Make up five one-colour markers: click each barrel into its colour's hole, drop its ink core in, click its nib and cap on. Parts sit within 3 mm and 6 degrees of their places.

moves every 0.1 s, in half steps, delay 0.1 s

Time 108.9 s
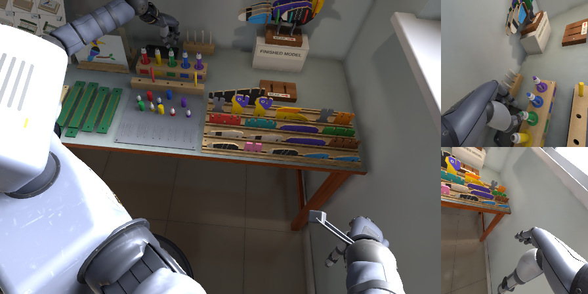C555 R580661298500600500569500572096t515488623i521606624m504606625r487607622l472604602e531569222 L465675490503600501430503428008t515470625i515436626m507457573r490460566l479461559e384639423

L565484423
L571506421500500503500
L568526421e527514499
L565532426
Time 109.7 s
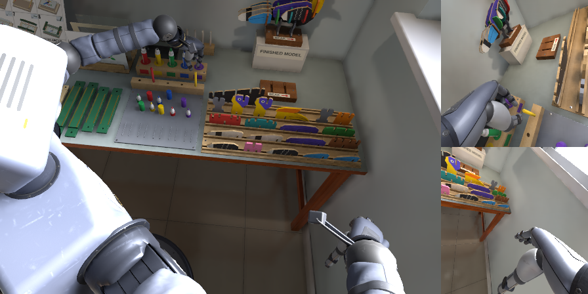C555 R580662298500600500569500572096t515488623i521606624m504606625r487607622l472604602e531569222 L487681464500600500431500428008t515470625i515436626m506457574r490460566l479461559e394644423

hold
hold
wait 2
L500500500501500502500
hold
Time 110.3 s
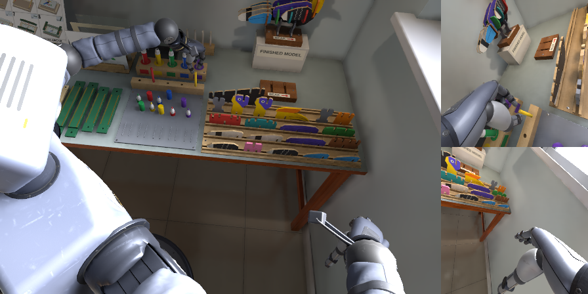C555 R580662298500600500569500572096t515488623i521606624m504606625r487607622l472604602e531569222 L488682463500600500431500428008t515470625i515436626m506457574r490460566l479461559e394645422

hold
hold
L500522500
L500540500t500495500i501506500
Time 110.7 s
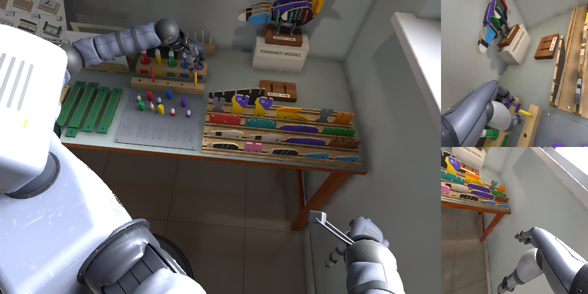C555 R580662298500600500569500572096t515488623i521606624m504606625r487607622l472604602e531569222 L488683463500600501431500428008t515470625i515436626m506457574r490460566l479461559e394646422

L497536500497502500500t500494500i501507500
L498514501t500494500i501508500
L498502501500500500500t500494500i501508500
Lt500498499
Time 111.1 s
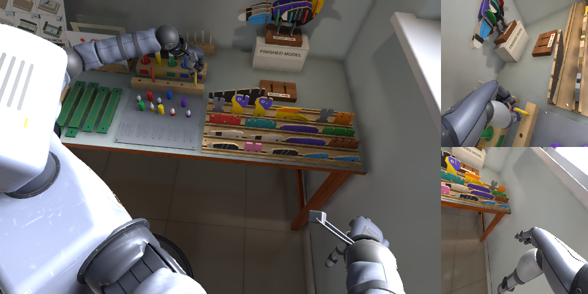C555 R580662298500600500569500572096t515488623i521606624m504606625r487607622l472604602e531569222 L488688463500600499430500429000t515464625i516443626m506457574r490460566l479461559e394648421

Lt501495498i501506498m500500499r500500499l500500499
L500496500m501500497r500500497l500500498
L500468500t501494498l500500497
L498432501m500500497r500500497
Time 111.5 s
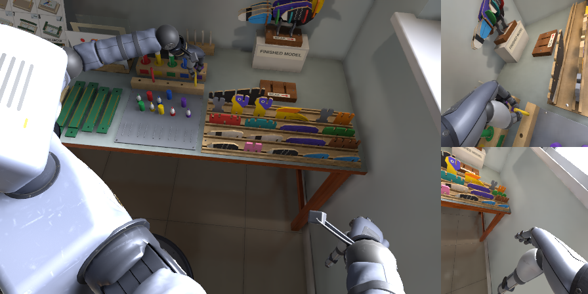C555 R580662298500600500569500572096t515488623i521606624m504606625r487607622l472604602e531569222 L488687463500600500430500429000t515464625i516444626m506457572r490460564l479461558e394647421

L492406506
L484398512m500500498r500499498l500499498
L466404525500498500500e485454514
L449416541500496500500
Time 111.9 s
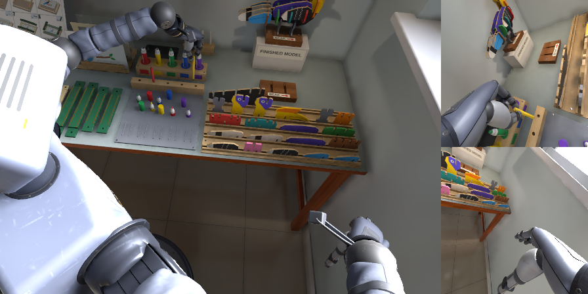C555 R580662298500600500569500572096t515488623i521606624m504606625r487607622l472604602e531569222 L486668465500600500430500428000t515464624i516444626m506457570r490459561l478460556e394641424

L431436555500494500500
L423454561
L417472566499496498500
L413486568499494498500
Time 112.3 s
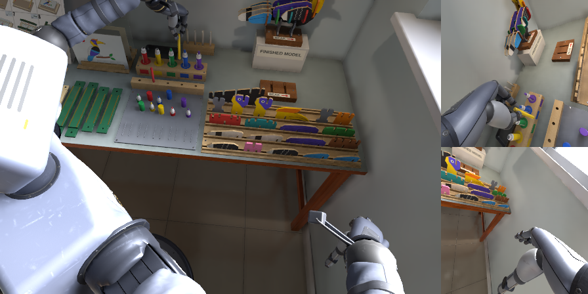C555 R580662298500600500569500572096t515488623i521606624m504606625r487607622l472604602e531569222 L469655478501600500433500426000t515464624i516444626m506457569r490459561l478460555e385633425

L413502568500494500500
L418512564500494500500
L434522552
L453530538502496499500
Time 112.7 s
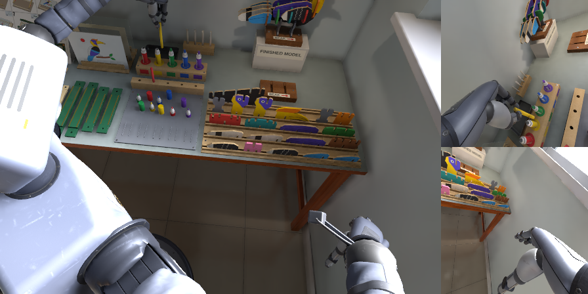C555 R580661298500600500569500572096t515488623i521606624m504606625r487607622l472604602e531569222 L453656490501600499436500423000t515464624i516444626m506457569r490459561l478460555e379632424

L474524519
L487512510
hold
hold
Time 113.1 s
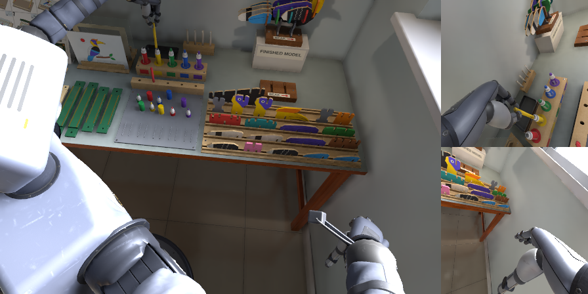C555 R580662298500600500569500572096t515488623i521606624m504606625r487607622l472604602e531569222 L448660495502600500437501422000t515464624i516444626m506457569r490459561l478460555e376633423

hold
hold
L500500500
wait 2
L499506498502500499500
L500512497503500498500
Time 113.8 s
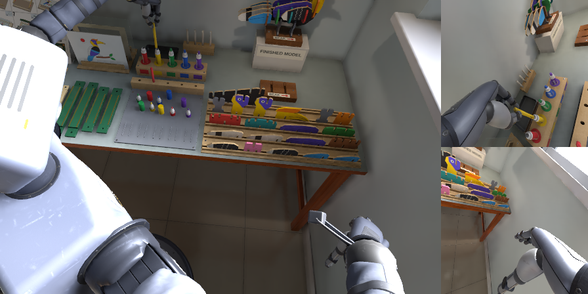C555 R580662298500600500569500572096t515488623i521606624m504606625r487607622l472604602e531569222 L448660494502600500437501423000t515464624i516444626m506457569r490459561l478460555e376633423

L499518498503500498500
L500524500e489502496
L499550498
L500576500
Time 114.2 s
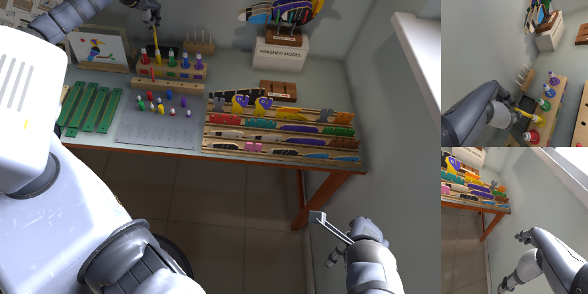C555 R580662298500600500569500572096t515488623i521606624m504606625r487607622l472604602e531569222 L448665494503600502437503423000t515464624i516444626m506457569r490459561l478460555e374634422

L500590500
L500586500t500497499i500504498m500499499
L499556498t500499500i500501500m500500499
L499522498t500501500i500499500m500501500
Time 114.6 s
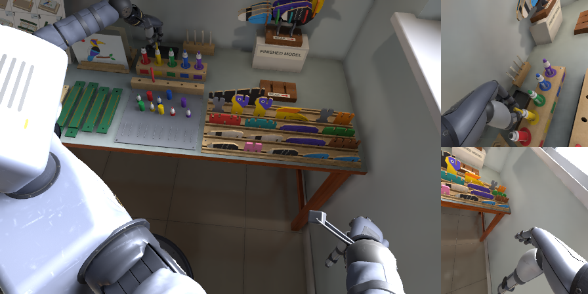C555 R580662298500600500569500572096t515488623i521606624m504606625r487607622l472604602e531569222 L448683494503600502437503423000t515464624i516444626m506456569r490459561l478460555e373639420

L500502500t500502500i500498500m500501501
Lt500503500i500497500
Lt500504500i499496500
Lt500504500i499494500m500500502r500500502l500500502
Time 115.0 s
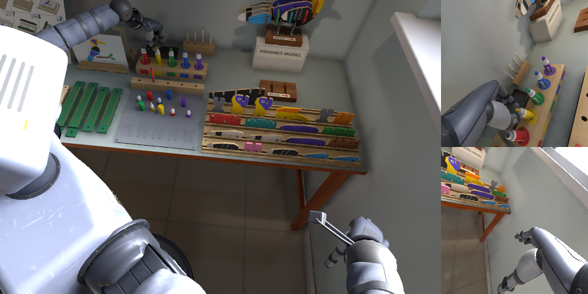C555 R580662298500600500569500572096t515488623i521606624m504606625r487607622l472604602e531569222 L448684494503600502437503423003t515467624i516441626m507457570r490459561l478460555e373640420

Lt500502500r500501503l501501503
Lm500500502r500501504
L500494497m500500502r500500502l501501503
L501468494m500500502r500500502
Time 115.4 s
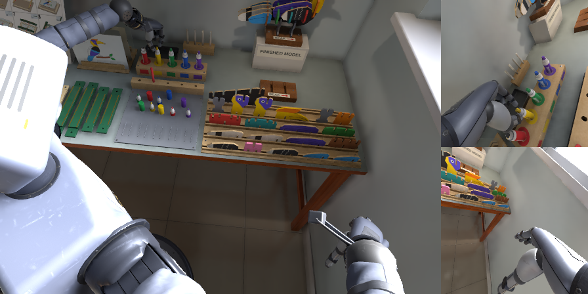C555 R580662298500600500569500572096t515488623i521606624m504606625r487607622l472604602e531569222 L448684494503600502437503423008t515470624i515437626m507457572r490460564l479461558e373640420

L498444487
L496446455500500503500i500500499m500499501
L494468422498500504500
L492502403
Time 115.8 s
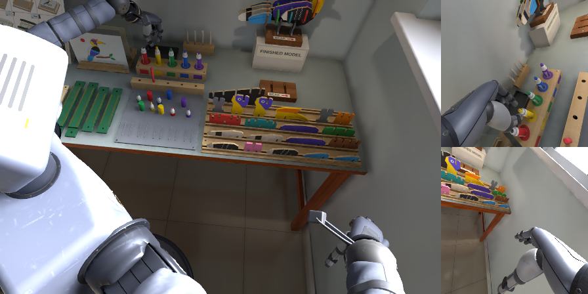C555 R580662298500600500569500572096t515488623i521606624m504606625r487607622l472604602e531569222 L448675487502600502437503423008t515470624i515437625m507457574r490460566l479461559e370637419

L492526406497500502500
L495538421
L497534442497502502500
L498522464
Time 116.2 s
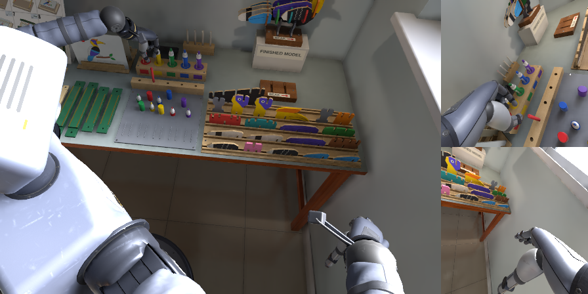C555 R580661298500600500569500572096t515488623i521606624m504606625r487607622l472604602e531569222 L446679469500600501437501423008t515470624i515437625m507456574r490460566l479461559e359634415

L498510484
hold
hold
L500500500
hold
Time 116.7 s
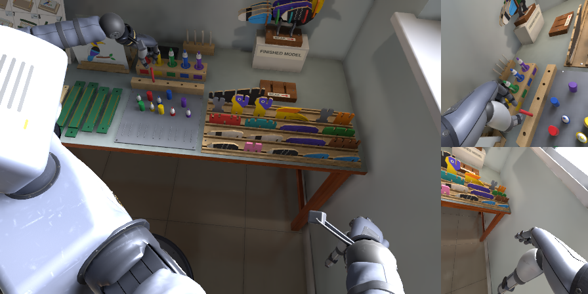C555 R580662298500600500569500572096t515488623i521606624m504606625r487607622l472604602e531569222 L446682466500600500436500423008t515470624i515437625m507456574r490460566l479461559e357633414

hold
L502524499
L502544499500498500500t500495500i500503501e503506500
L500536500
L501512502t500495500i500505500
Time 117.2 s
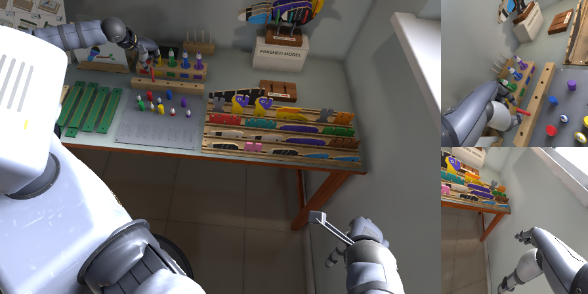C555 R580662298500600500569500572096t515488623i521606624m504606625r487607622l472604602e531569222 L446686466500600500437499423007t515469625i515437625m507456574r490460566l479461559e357634414

Lt500495500i501507500
Lt500495500i501507500
Lt500495500i501506500
L498496501t501496498i501505498
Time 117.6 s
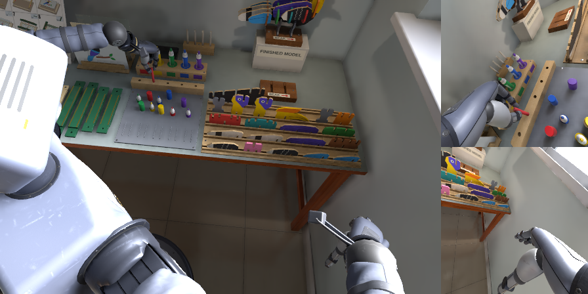C555 R580662298500600500569500572096t515488623i521606624m504606625r487607622l472604602e531569222 L446688466500600500437500422000t515463625i516443627m507456574r490460566l479461559e357634414

L498468501t501495498m500500497r500499498l500500498
L498434501r500500497l500500497
L496408508m500500497
L491400522500498500500m500500497r500500497l500499498
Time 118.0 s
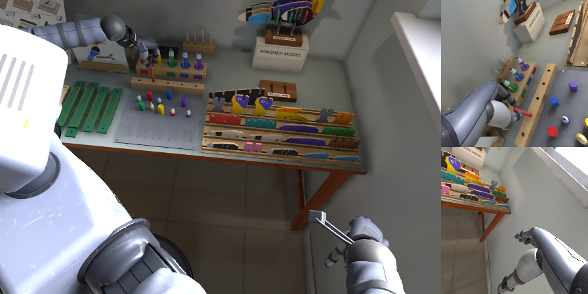C555 R580662298500600500569500572096t515488623i521606624m504606625r487607622l472604602e531569222 L446681466500600500437500422000t515463625i516443626m507456572r490459564l479461558e357633414

L482410546500496500500
L472428569500494500500
L464454588502492499500
L463476593502492499500
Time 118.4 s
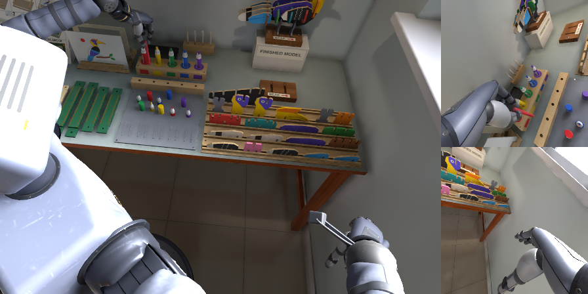C555 R580662298500600500569500572096t515488623i521606624m504606625r487607622l472604602e531569222 L441661477500600500440500420000t515463625i516443626m507456569r490459561l478460556e360630417

L466494581502494499500
L474502562502494499500
L485504539
L492502519503498500500
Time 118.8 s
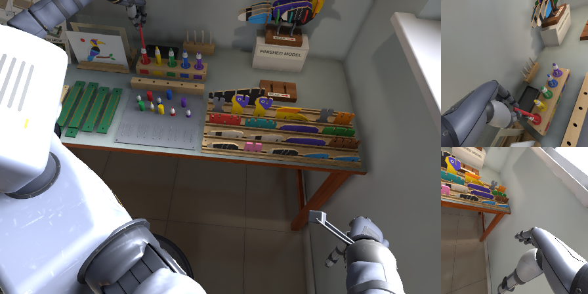C555 R580662298500600500569500572096t515488623i521606624m504606625r487607622l472604602e531569222 L435660493501600500443501418000t515463625i516443626m507456569r490459561l478460556e365631419

L496500508
L498500501
hold
hold
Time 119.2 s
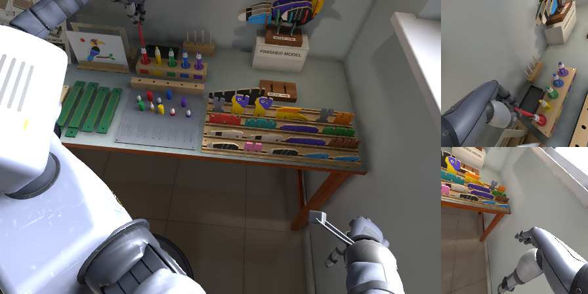C555 R580661298500600500569500572096t515488623i521606624m504606625r487607622l472604602e531569222 L434660495501600502444502417000t515463625i516443626m507456569r490459561l478460556e365631419

hold
L502506499500500503500
L502512499
L502518499500500503500
L500526500
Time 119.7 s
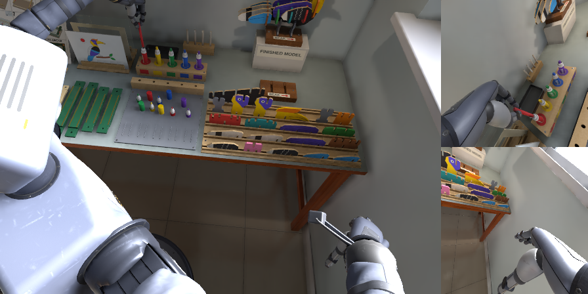C555 R580662298500600500569500572096t515488623i521606624m504606625r487607622l472604602e531569222 L434661495500600501444501417000t515463625i516443626m507456569r490459561l478460556e366631419

L500550500
L500576500
L500590500e495518494
L500584500t501497499i500503499l500500499e495514494
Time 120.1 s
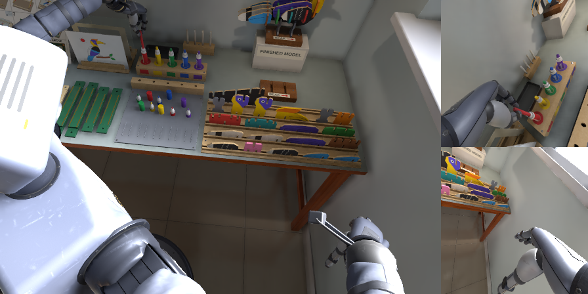C555 R580662298500600500569500572096t515488623i521606624m504606625r487607622l472604602e531569222 L434674495499600501444500417000t515463625i516443626m507456569r490459561l478460556e365635418

L499554498t500499500i500501500l500500499
L499524498t500501500i500499500l500500501
L500504500t500502500i500498500l500500501
Lt500503500i500497500
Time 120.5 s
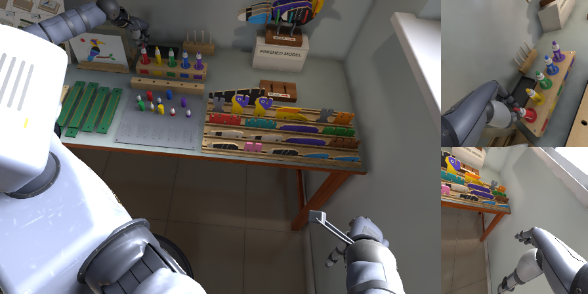C555 R580662298500600500569500572096t515488623i521606624m504606625r487607622l472604602e531569222 L434684495499600501444501417000t515464625i516442626m507456569r490459561l478460556e364636417

Lt500505500i500496500
Lt500505500i499495500m500500502r500500502l501500501
Ll500500502
Lm500500502r500500502
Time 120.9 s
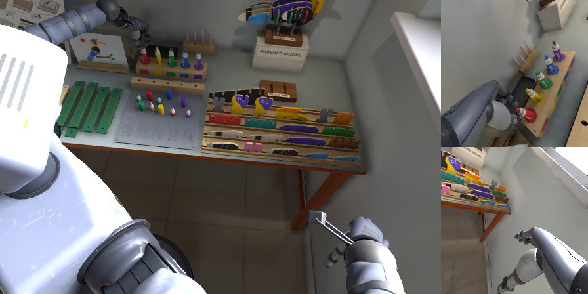C555 R580662298500600500569500572096t515488623i521606624m504606625r487607622l472604602e531569222 L434684495499600501444501417007t515469625i516438626m507456570r490460562l478460557e364636417

Lm500500502r500500502l500500502
Lm499500502r500500502
Lm499500502r500500502
Lm500500502r500500502
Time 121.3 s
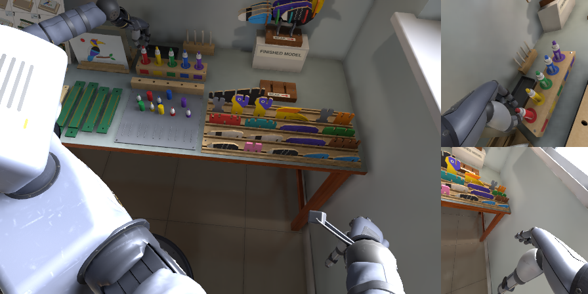C555 R580662298500600500569500572096t515488623i521606624m504606625r487607622l472604602e531569222 L434684495499600501444501417009t515470625i515436626m507456572r490460564l478460559e364636417

Lt500501500i500498500m500500502
Lt500510502i500488502m500499512
Lt500525502i502474502m498489533
Lt500535499i505466499m498461547l501501501
Lt500532497i506471496m500443538
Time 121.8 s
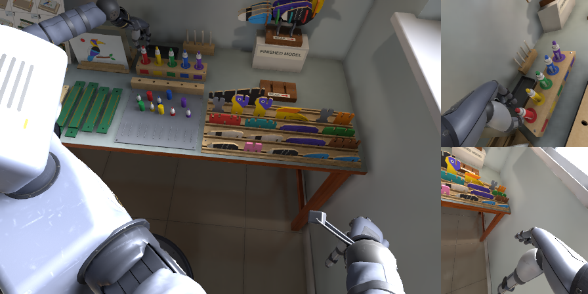C555 R580662298500600500569500572096t515488623i521606624m504606625r487607622l472604602e531569222 L434684495499600501444501417026t515480627i515423628m506456588r490460566l478460559e364636417

Li507483496m502453517
Lm502471503
hold
Lm500495500
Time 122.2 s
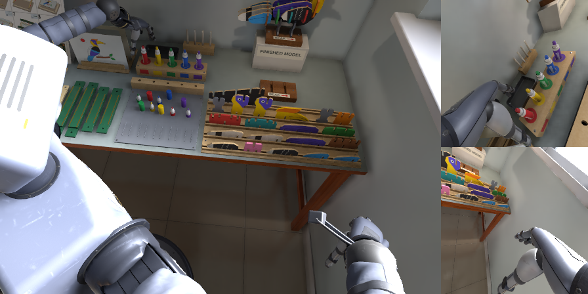C555 R580662298500600500569500572096t515488623i521606624m504606625r487607622l472604602e531569222 L434684495499600501444501417096t515511623i523396625m506399625r490460566l479461560e364636417

hold
L505490494t500488501i500508500m500508499
L514474479500502500500t500484502i500512501m500512500
L528468464499504498500t500486501i500512500m500512500
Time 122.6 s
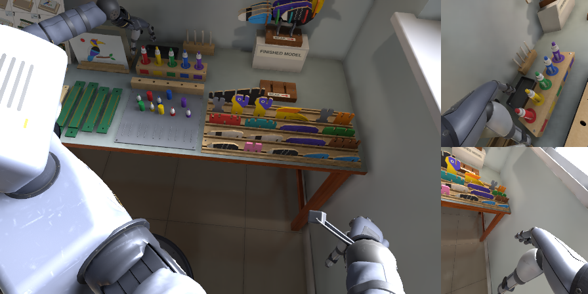C555 R580662298500600500569500572096t515488623i521606624m504606625r487607622l472604602e531569222 L435683494499600501444501417091t515505624i524401626m506398625r490460566l479461560e364636417

L537476449499506498500t500489500i500511500m500512500
L545490441500508500500t500490500i500511500m500512500
L548502434498508501500t500489500i500511500m500512500
L551508431497508500500t500489500i500511500m500512500
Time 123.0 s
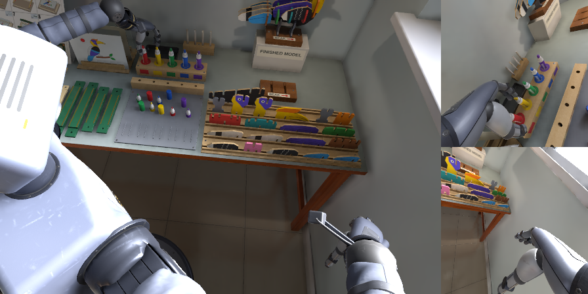C555 R580662298500600500569500572096t515488623i521606624m504606625r487607622l472604602e531569222 L445679481499600501439500421057t515489625i524418626m506416625r490460566l479461560e363636417

L551514431500508500500t500491500i500512500m500512500
L551518431500508500500t500491500i500512500m500512500
L552520433499508498500t500490500i500506500m500511500
L551522434497508500500t500496500i500506500m500505500
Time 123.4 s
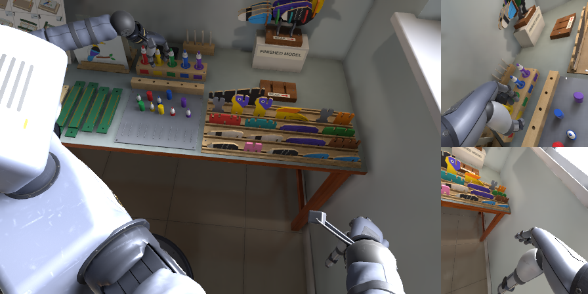C555 R580662298500600500569500572096t515488623i521606624m504606625r487607622l472604602e531569222 L456682466500600501435501424031t515477625i524431626m506431625r490460566l479461560e365639417

L549524433498508501500t500495500m500504500
L549524433500508500500t500496499i500504499m500502499r500500499l500500499
L549524435499508498500t500495498i500503499m500503499r500500497l500500498e525520504
L549526435499508498500t500499500i500501500m500501500r499500500l500499500
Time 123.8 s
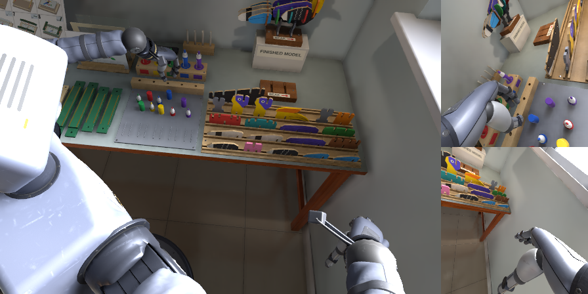C555 R580662298500600500569500572096t515488623i521606624m504606625r487607622l472604602e531569222 L466687452500600500430500428021t515471624i524436625m506435625r490460565l479461559e370644418

L549526435500508500500i500499500r500500501l500500501
L549528435500508500500m500499501l500500501
L546526438500508500500i500499500
L541526444500506500500
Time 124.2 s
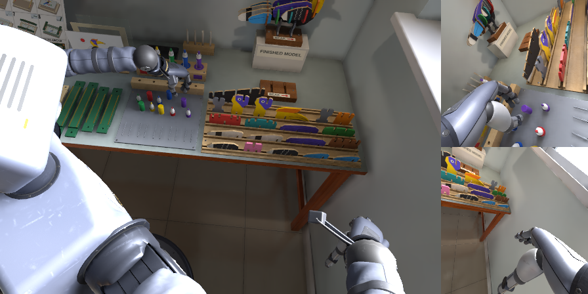C555 R580662298500600500569500572096t515488623i521606624m504606625r487607622l472604602e531569222 L476692440500600500427500432022t515472625i524435625m506435625r490460566l479461560e376648418

L533520455499506498500
L523514468
L512508483500502500500
L507504492
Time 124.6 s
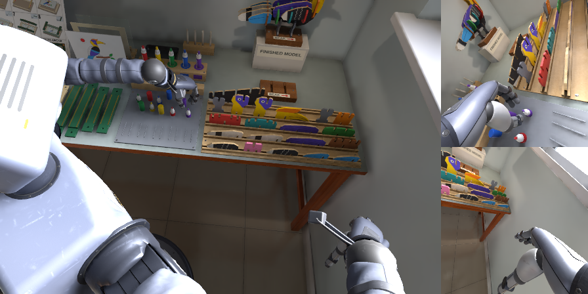C555 R580662298500600500569500572096t515488623i521606624m504606625r487607622l472604602e531569222 L482696431500600500424500435022t515472625i524434625m506435626r490460566l479461560e382654417

hold
hold
hold
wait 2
L498522501
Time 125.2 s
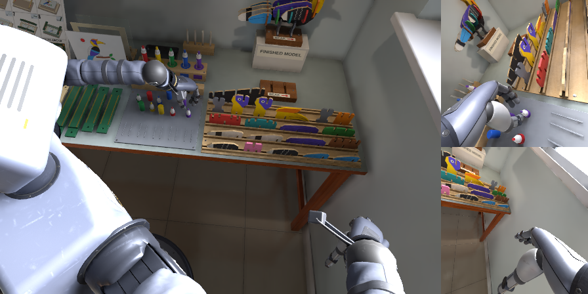C555 R580662298500600500569500572096t515488623i521606624m504606625r487607622l472604602e531569222 L483697431500600500424500435022t515472625i524434625m506435626r490460566l479461560e383654417

L498544501
L499550498498500501500
L499540498t500494500i500504500m500505500
L499526498
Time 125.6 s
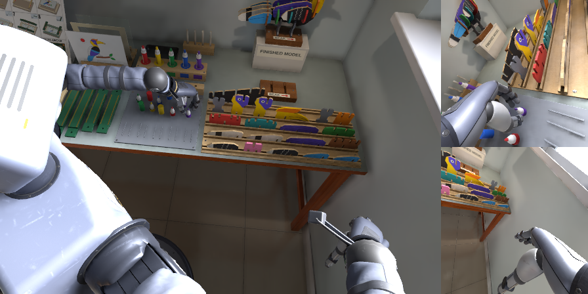C555 R580662298500600500569500572096t515488623i521606624m504606625r487607622l472604602e531569222 L482705431500600500424500435022t515472625i524434625m506435626r490460566l479461560e382657415

L500512500t500494500i500505500m500506500
Lt500494500i500505500m500506500
L500500500t500494500i500505500m500506500
Lt500499499i500505500m500501499
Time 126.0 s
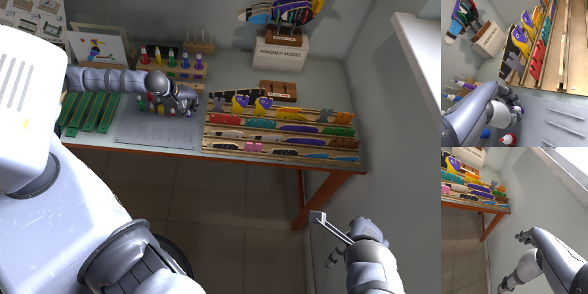C555 R580662298500600500569500572096t515488623i521606624m504606625r487607622l472604602e531569222 L482707431500600500424500435009t515465625i524441625m506441626r490460566l479461560e382658415

L500496500t500496499i500501500m500503499
L500470507t501491497i499502499m500505497r500500499l500500499e500482510
L503442520t501487496i499503498m500506497r500500497l500500497
L507430545500498500500t501489497l501500497
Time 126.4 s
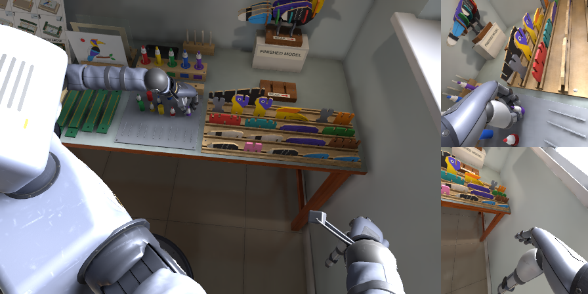C555 R580661298500600500569500572096t515488623i521606624m504606625r487607622l472604602e531569222 L482703432500600500424500435007t515464625i524441626m506442626r490460566l479461559e383657415

L508434567i499505498m500505498r500500497
L510442586500496500500r500500497l501499497
L512450592500496500500
L513458593500496500500r500500497
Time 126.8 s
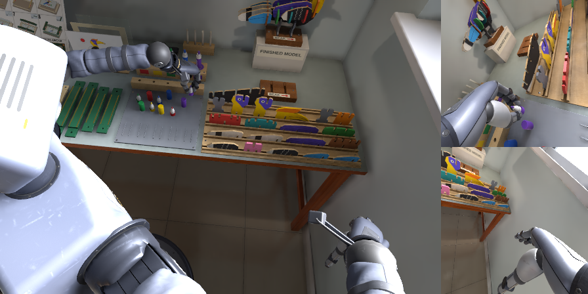C555 R580662298500600500569500572096t515488623i521606624m504606625r487607622l472604602e531569222 L485689449500600499426499433007t515464625i524441625m506442626r491460561l479460555e387649420

L512462596502496499500t500489497m500506498r500500497l500500498
L511466597502496499500t501488496i499506498l500500498
L512470599502496499500t501487496m499507497r499499497l500500498
L512472599502494499500m499507497l500499498
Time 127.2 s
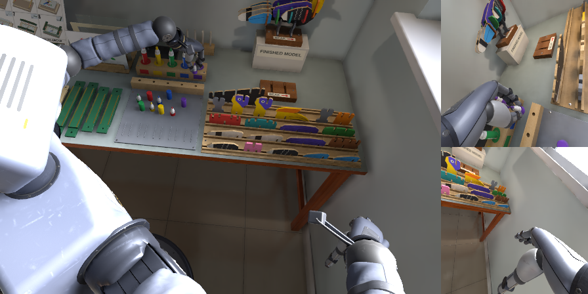C555 R580662298500600500569500572096t515488623i521606624m504606625r487607622l472604602e531569222 L487682467500600499428500431006t515463625i524441625m507442626r491460558l479460553e394646422

L511476597
L509480581502496499500r500499499l500499499
L507486562
L506492538
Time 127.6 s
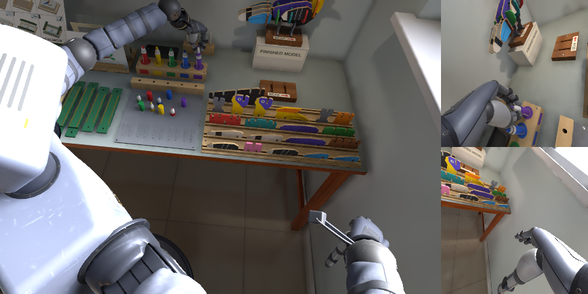C555 R580662298500600500569500572096t515488623i521606624m504606625r487607622l472604602e531569222 L489677486501600499430500429006t515463625i524441625m506442626r490459557l478459551e406641424

L502496519r500498499l500499500
Lt500489496m500506497
Lt500491497i499505499m500505498
hold
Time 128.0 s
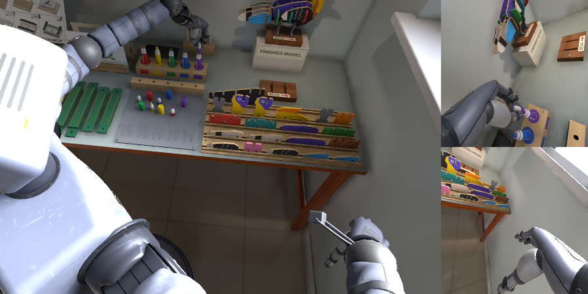C555 R580662298500600500569500572096t515488623i521606624m504606625r487607622l472604602e531569222 L490676490501600500430501429006t515463625i524441625m506442626r490457556l478458551e410639424

L500500500
hold
hold
L500500500508498501500t501486495i498507497m500507497r500501501l501501501
L497502500517498500500t501481493i498509496m500509496
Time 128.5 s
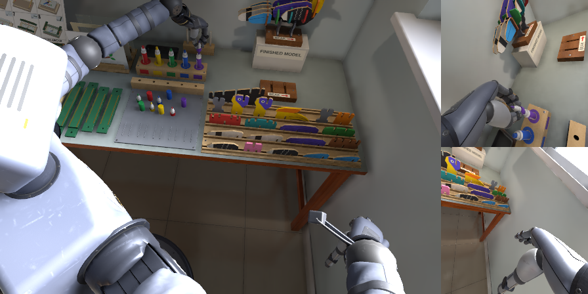C555 R580662298500600500569500572096t515488623i521606624m504606625r487607622l472604602e531569222 L490676490501600501430501429006t515463625i524442626m506442626r490457556l478458551e409640424

L497506500e478504501
L499512498506500501500i498509497r499499499l500500499
L500514500m499510496
L502522499500500500500
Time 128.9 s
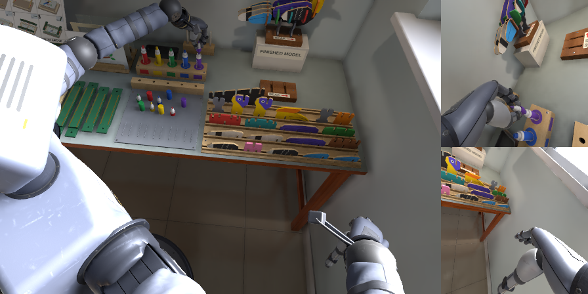C555 R580661298500600500569500572096t515488623i521606624m504606625r487607622l472604602e531569222 L489677490501600509431507428006t515463625i524442625m507442626r490458557l479459552e407640424

L500522500
L500522500
L500522500
L499522498
